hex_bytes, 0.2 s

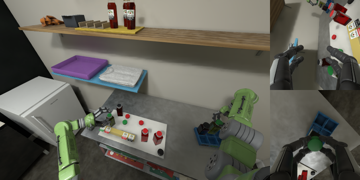R 611 640 396, -4 100 -1, 38 1 -92, 20, tips 19 -18 146, 18 18 146, -18 19 145, -18 -19 145. L -187 584 412, 85 22 48, -5 94 -34, 63, tips 18 40 147, 18 -40 147, -18 -40 147, -18 40 146. Base. Camera 827, 0 65 76, 100 0 0

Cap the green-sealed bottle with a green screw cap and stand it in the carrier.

7FA7FB8227F08167C8F538008008008007F47FF8008008008008008008008008008008008009398007A78098008597FF8008597FF8007A6804800800800
